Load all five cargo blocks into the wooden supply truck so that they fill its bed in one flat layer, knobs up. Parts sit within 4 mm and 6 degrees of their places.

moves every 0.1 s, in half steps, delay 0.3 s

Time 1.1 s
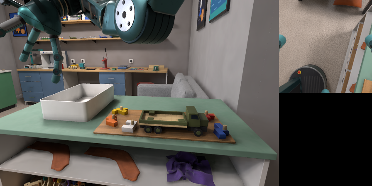C515 R429509349454587484535534587147t500416653i573542653m427542653e504488328

hold
B505500500
B518500500
B534500500
B547500500
B551500500
B548500500
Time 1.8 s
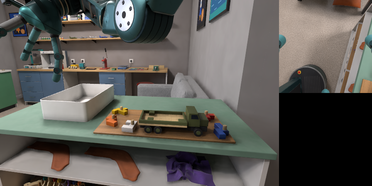C515 R429508352454587485535533588147t500416653i573542653m427542653e503488331

B537500500
B521500500
hold
hold
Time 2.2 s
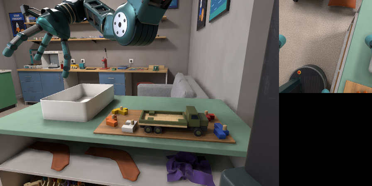C515 R425509373454587484535534587147t500416653i573542653m427542653e500488351

hold
hold
hold
R499504507
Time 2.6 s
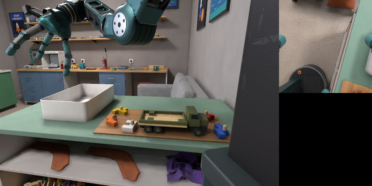C515 R424508376454587484535534587147t500416653i573542653m427542653e499488356

R500512500e500512500
R501526496e500528500
R501542496e501542499
R500550500e501546499
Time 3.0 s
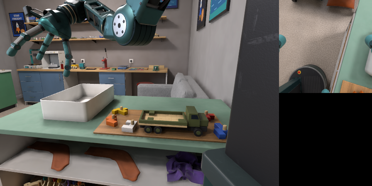C515 R424509378454587484535534587147t500416653i573542653m427542653e499488356

R500552503e501546499
R499542501e500542500
R500526500e497536503
hold
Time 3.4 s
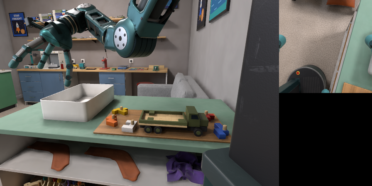C515 R424518377454587484535534587147t500416653i573542653m427542653e499495356

R501500499
hold
hold
hold
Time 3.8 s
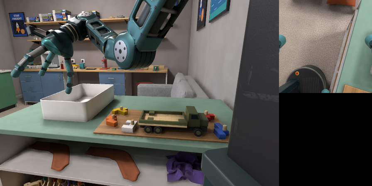C515 R424523377454587484535534587147t500416653i573542653m427542653e499502356

R497506506501498501500t500504500i496498500m504498500
R493510510503496506500t500510500i492495500m508495500
R491516519506492508500t500512500i490494500m510494500
R490522529510488509500t500510500i491495500m509495500
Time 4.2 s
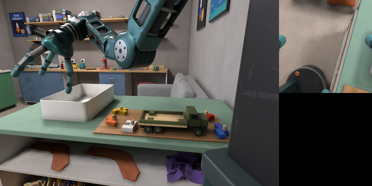C515 R424523377454587484535534587147t500416653i573542653m427542653e499502356

R488526540515484508500t500507500i491495500m509495500
R487530550519478509500t500505500i491495500m509495500
R490536561524470509500t500505500i491495500m509495500
R496538572531464507500t500506500i491495500m509495500
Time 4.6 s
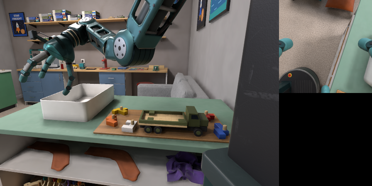C515 R422527382450585486526531591125t500429653i561535653m439535653e498501358

R507532582540456504500t500507500i490494500m510494500
R518528587545448501500t500508500i490494500m510494500
R535518586552440496500t500508500i490494500m510494500
R551510584556432492500t500508500i490494500m510494500
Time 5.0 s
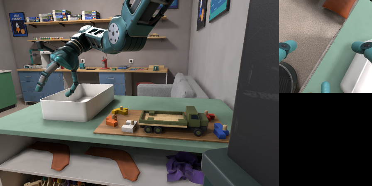C515 R420534394448585490507516598107t500435653i552530653m448530653e494491366

R563502582557426487500t500508500i490494500m510494500
R573494583556422480500t500508500i489494500m511494500
R580490578550420475500t500510500i489494500m511494500
R583484575545418471500t500512500i489494500m511494500
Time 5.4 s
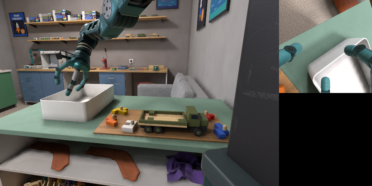C515 R427538412451587499465481592082t500445653i540523653m460523653e489474377

R587484565540420468500t500512500i489493500m511493500
R588486555535424467500t500513500i495497500m505497500
R584492541530428470500t500513499i494497499m506497499
R581498530526432472500t500513499
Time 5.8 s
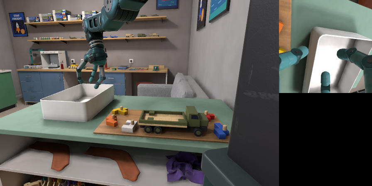C515 R446535431465594507414465538052t500458653i527515653m473515653e489469380

R573512521519440474500t500503499i493496498m507496498
R564524512516448477500t500510496i483490492m517490492
R554540506513456480500t500503500i500500501m500500501
R543552501510464483500t500507498i495497497m505497497
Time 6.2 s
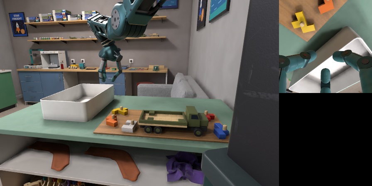C515 R464534440481597512403483484031t500474652i520512652m480512652e494481376

R532562497508470488500t500496502i509505504m491505504
R525566496505476491500t500499502
R517558496505484494500
R508546497503490497500
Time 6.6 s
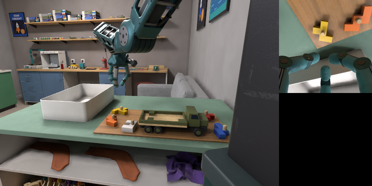C515 R475543441490598515411498454017t500480650i513507650m487508650e500493370

R503532497501494499500
R501518499
hold
hold
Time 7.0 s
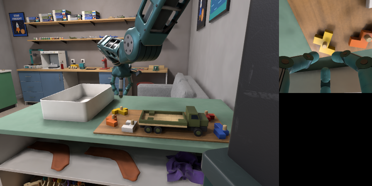C515 R479554440492598516417503444027t500478653i519511652m481511652e504498365

hold
R499508510496500504500
R498520520491500510500
R498534523489500509500
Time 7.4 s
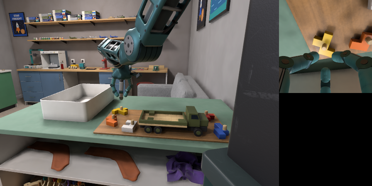C515 R479556440492598517417503444027t500478653i519511652m481511652e504499365

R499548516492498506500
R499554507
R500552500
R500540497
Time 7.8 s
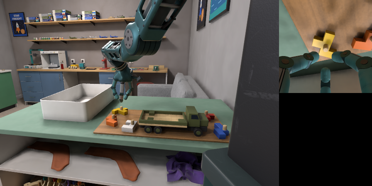C515 R478560443488599512417496444027t500478653i519511652m481511652e504494370

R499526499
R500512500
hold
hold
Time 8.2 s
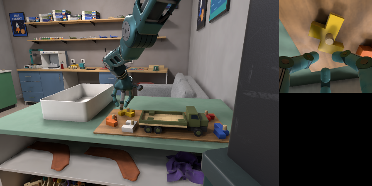C515 R478570444486599510418494443027t500478653i519511652m481511652e502489374

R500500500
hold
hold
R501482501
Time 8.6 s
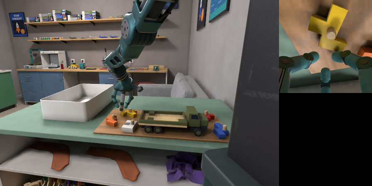C515 R478572444486599510418494443027t500478653i519511652m481511652e501487375

R503464500
R515458487503500497500
R528460475505500494500
R539466463507498493500
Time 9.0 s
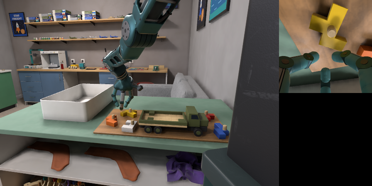C515 R478571444486599510418494443027t500478653i519511652m481511652e502488375

R543470461507498493500
R539478466505500494500
R531486474504500496500
R520492483503500494500
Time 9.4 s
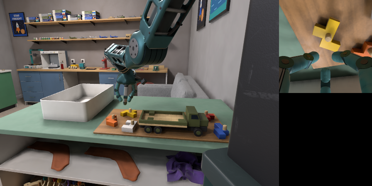C515 R484561439490598514418500442027t500478653i519511652m481511652e508501364

R511496491
hold
hold
hold
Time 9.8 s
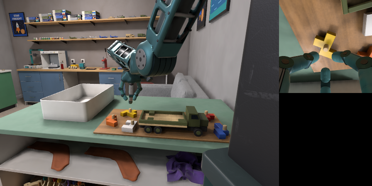C515 R490558434494598517418505442027t500478653i519511652m481511652e512507357

hold
R499506504491498498500
R498516509484498494500
R497530516478500491500
R497540516478500491500
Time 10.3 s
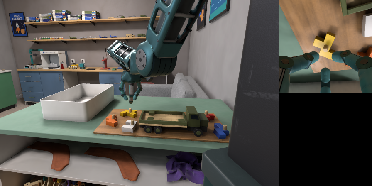C515 R490559434494598517418505442027t500478653i519511652m481511652e512508356

R496544510486500495500
R499544501493500499500
R501534499
R500520500
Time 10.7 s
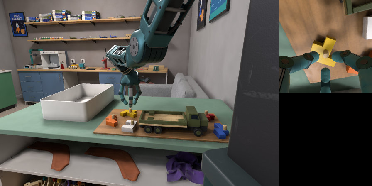C515 R490565436500600502419501441027t500478653i519511652m481511652e508500366

R500510500
hold
hold
hold
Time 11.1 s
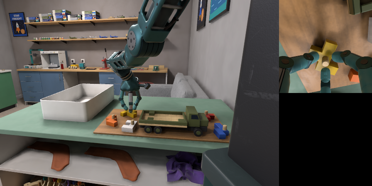C515 R490572436500600500419500441027t500478653i519511652m481511652e506496370

Rt500504500i498499500m502499500
Rt500506500i496498500m504497500
Rt500506500i496497500
Rt500506500i496497500m505497500
Rt500506500i495497500m505497500
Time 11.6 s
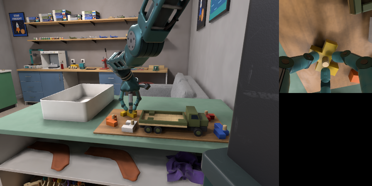C515 R490572436500600500419500441027t500478653i519511652m481511653e506496370

Rt500506500
Rt500502500i495497500
Rt500504498i496498498m504498498
Rt500509495i489494493m512493493
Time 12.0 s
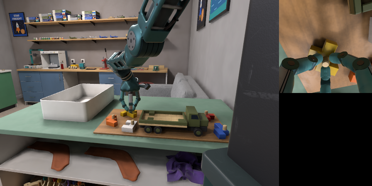C515 R490572436500600500419500441014t500486653i514508653m486508653e506496370

Rt500514492i484491489m517490489
Rt500511494i487493492m514492492
Ri487493492m514492491
hold
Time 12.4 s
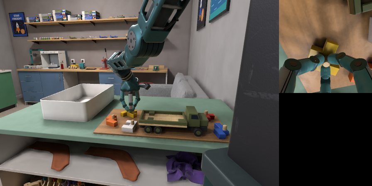C515 R490572436500600500419500441009t500489652i512507652m488507652e506496370

hold
R500474500503528500500t500511494i486492492m514492492
R501450499504558501500
R501440499506582503500t500512494i485491491m516491491
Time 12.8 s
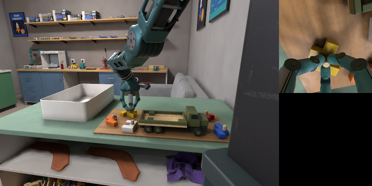C515 R490572436500600500419500441008t500489652i511507652m488507652e506496370

R506446497506596503500t500514493i483490490m518490489
R511458497506604505500t500515492i481489488m520488488
R517476496506606508500m520488487
R523496499508606510500
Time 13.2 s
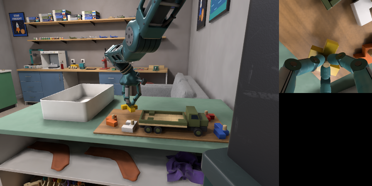C515 R490563436499600504402500482008t500490652i511507652m488507652e505492372

R524508500506606511500
R523516502506606514500
R519516503506606514500
R513508506504604514500
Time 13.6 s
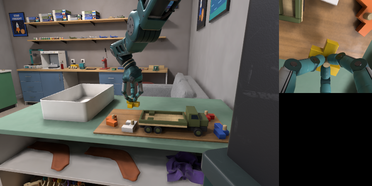C515 R494559435499599511417493555007t500490652i511506652m488507652e506485380

R509498511501604514500
R503486511501604514500
R500480506499604513500
R502478489499600513500
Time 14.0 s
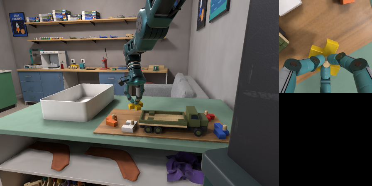C515 R497562436499599516471485594007t500490652i511506652m488507652e512482384

R509476476499596513500
R519476455499588513500
R532474438496580513500
R542476424495578512500
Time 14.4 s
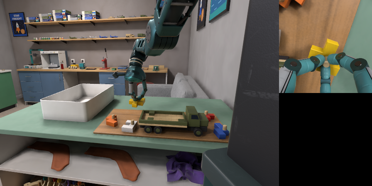C515 R497558436502599515552486584007t500490652i511506652m488507652e519490380

R555482410491586510500
R564492396488592511500
R562506402485586508500
R554518420485576505500
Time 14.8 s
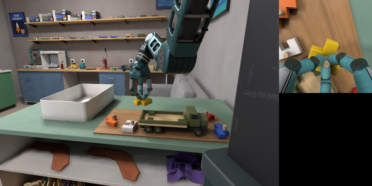C515 R504552423502599511592494540007t500490652i511506652m488507652e528507363

R540524447487556502500
R525524469490536502500
R513518485493520499500
R508512494496510499500
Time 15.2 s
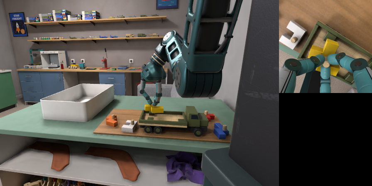C515 R517554404499600500598501482007t500490652i511506652m488507652e535518340

R503506497499504499500
hold
hold
hold
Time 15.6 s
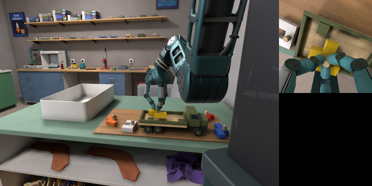C515 R519557401499600496595500469007t500490652i511506652m488507652e536519335

hold
R500500503501502501500
R500502503504502501500
R499506501
R500510500
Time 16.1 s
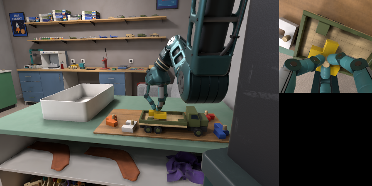C515 R519557401499600496595500468007t500490652i511506652m488507652e535519334

R500512500
R499510499
R499510499
R499510499
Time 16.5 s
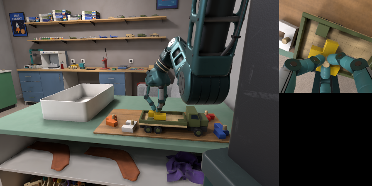C515 R519559401499600498595501468007t500490652i511506652m488507652e535520333

R499510499
R497508497
R499504499i480490488
R500500500500502500500i480490488
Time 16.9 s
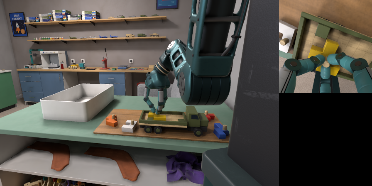C515 R519561401499600498595501468007t500490652i511506652m488507652e535520333

Ri480490488
Ri481490488
Rt500508496i490495494m511494494
Rt500499500i499500500m501500500
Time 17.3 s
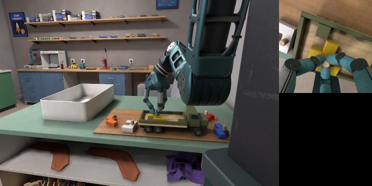C515 R519562401499600498594501467007t500490652i511506652m488507652e535520332

Ri501500500m499500500
Rt500499500i501501500m499501500
Rt500499499i501501499m499501499
Rt500498499i502501499m498501499
Rt500492500i506504500m494503500
hold
Ri503502501m497502501
hold
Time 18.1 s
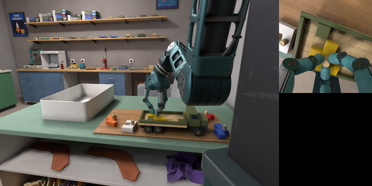C515 R519562401499600498594501467013t500487652i513508652m486508652e535520332

hold
hold
R500482500
R494466500501502501500
R464466510513510509500
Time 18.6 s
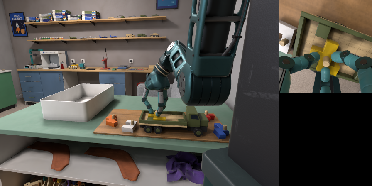C515 R519562401499600498594501467025t500479652i518511653m481511653e535520332

R426478519528520520500t500498500i501501500m499501500
R398492521540528528500
R383504518544532535500
R386514513544530537500
